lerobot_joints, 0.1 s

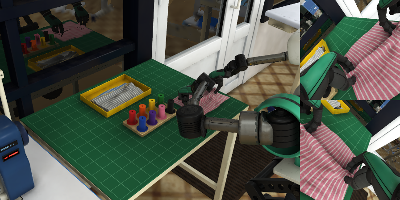R joints 89 55 -93 102 -127 50 -132, 589 -192 816, 2 0 -100, 98 20 2, 12, tips 15 34 124, 23 60 125, 6 62 125, -10 40 65, -21 39 58. L joints 83 26 -87 91 41 -66 62, 588 -2 815, 2 -1 -100, -98 20 -2, 15, tips 15 -32 124, 23 -62 125, 6 -62 125, -10 -40 66, -21 -39 59. Torso joints 201. Base. Camera -236 1086 1764, 58 -58 -57, -69 -73 4
{"right_j1.pos": 88.9, "right_j2.pos": 55.2, "right_j3.pos": -93.5, "right_j4.pos": 101.6, "right_j5.pos": -127.4, "right_j6.pos": 50.1, "right_j7.pos": -131.7, "right_grip.pos": 13, "right_thumb_x.pos": 15.3, "right_thumb_y.pos": 33.6, "right_thumb_z.pos": 124.0, "right_index_x.pos": 23.4, "right_index_y.pos": 60.3, "right_index_z.pos": 125.2, "right_middle_x.pos": 6.5, "right_middle_y.pos": 61.7, "right_middle_z.pos": 124.7, "right_ring_x.pos": -9.7, "right_ring_y.pos": 40.3, "right_ring_z.pos": 64.7, "right_little_x.pos": -21.4, "right_little_y.pos": 39.1, "right_little_z.pos": 58.4, "left_j1.pos": 83.2, "left_j2.pos": 25.6, "left_j3.pos": -86.6, "left_j4.pos": 91.3, "left_j5.pos": 41.4, "left_j6.pos": -65.6, "left_j7.pos": 62.5, "left_grip.pos": 16, "left_thumb_x.pos": 15.4, "left_thumb_y.pos": -31.7, "left_thumb_z.pos": 123.8, "left_index_x.pos": 23.5, "left_index_y.pos": -61.7, "left_index_z.pos": 124.6, "left_middle_x.pos": 6.2, "left_middle_y.pos": -62.3, "left_middle_z.pos": 124.9, "left_ring_x.pos": -9.8, "left_ring_y.pos": -40.3, "left_ring_z.pos": 65.8, "left_little_x.pos": -21.0, "left_little_y.pos": -39.0, "left_little_z.pos": 59.0, "t1.pos": 201.2, "forward.pos": 0.0, "left.pos": 0.0, "turn_left.pos": 0.0}

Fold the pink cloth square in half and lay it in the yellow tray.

{"right_j1.pos": 88.8, "right_j2.pos": 55.0, "right_j3.pos": -93.5, "right_j4.pos": 101.1, "right_j5.pos": -127.5, "right_j6.pos": 49.9, "right_j7.pos": -131.7, "right_grip.pos": 2, "right_thumb_x.pos": 16.2, "right_thumb_y.pos": 41.2, "right_thumb_z.pos": 122.4, "right_index_x.pos": 23.4, "right_index_y.pos": 57.3, "right_index_z.pos": 124.2, "right_middle_x.pos": 6.5, "right_middle_y.pos": 59.5, "right_middle_z.pos": 123.9, "right_ring_x.pos": -9.7, "right_ring_y.pos": 40.3, "right_ring_z.pos": 61.7, "right_little_x.pos": -20.4, "right_little_y.pos": 40.1, "right_little_z.pos": 55.4, "left_j1.pos": 83.2, "left_j2.pos": 25.4, "left_j3.pos": -86.6, "left_j4.pos": 90.8, "left_j5.pos": 41.4, "left_j6.pos": -65.3, "left_j7.pos": 62.3, "left_grip.pos": 17, "left_thumb_x.pos": 15.4, "left_thumb_y.pos": -29.7, "left_thumb_z.pos": 123.8, "left_index_x.pos": 23.5, "left_index_y.pos": -63.7, "left_index_z.pos": 124.6, "left_middle_x.pos": 6.2, "left_middle_y.pos": -63.3, "left_middle_z.pos": 124.9, "left_ring_x.pos": -9.8, "left_ring_y.pos": -40.3, "left_ring_z.pos": 66.7, "left_little_x.pos": -20.5, "left_little_y.pos": -39.1, "left_little_z.pos": 59.5, "t1.pos": 201.1, "forward.pos": 0.0, "left.pos": 0.0, "turn_left.pos": 0.0}
